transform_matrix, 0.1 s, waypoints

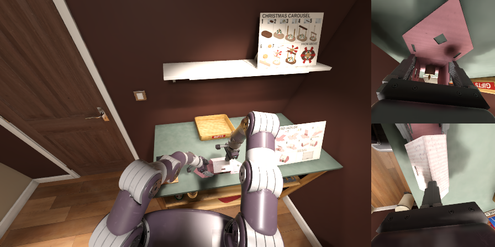R 473 -269 122, 1 0 -100, 99 16 1, 0. L 458 -158 20, 10 -66 -74, 99 14 0, 87. Base. Camera 21 2 861, 73 2 -68, 2 -100 0
right matrix: -0.163 0.987 0.005 0.473 0.987 0.163 0.001 -0.269 0.000 0.005 -1.000 0.122; gripper: 0.000
left matrix: -0.106 0.990 0.098 0.458 0.736 0.144 -0.661 -0.158 -0.668 0.002 -0.744 0.020; gripper: 0.087
base: 0.000 0.000 0.000

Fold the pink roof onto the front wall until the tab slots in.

right matrix: -0.162 0.987 0.007 0.474 0.987 0.162 0.000 -0.271 -0.001 0.007 -1.000 0.122; gripper: 0.010
left matrix: -0.104 0.990 0.093 0.455 0.749 0.139 -0.648 -0.157 -0.654 0.002 -0.756 0.010; gripper: 0.086
